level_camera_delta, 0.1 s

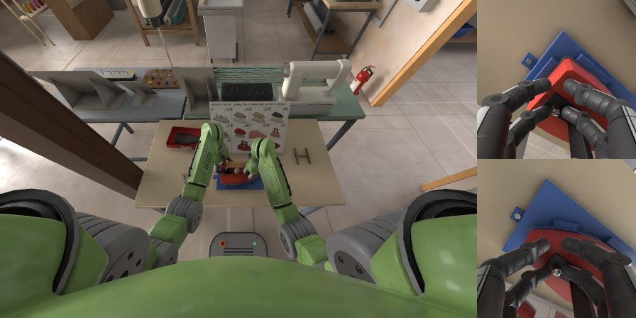R 73 738 342, -7 99 8, -78 -1 -62, 13, tips 18 -15 146, 18 14 146, -18 15 146, -18 -14 146. L -83 738 371, 7 99 -10, 78 0 62, 13, tips 18 15 146, 18 -14 146, -18 -15 147, -18 15 147. Base. Head 0 60. Camera 827, 0 87 50, 100 0 0

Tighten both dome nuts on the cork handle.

R505499507500445500501t500499500i500501500m500501500r500499500 L495499493500445500502t500501500i500499500m500499500r500501500 B500500500 E500499
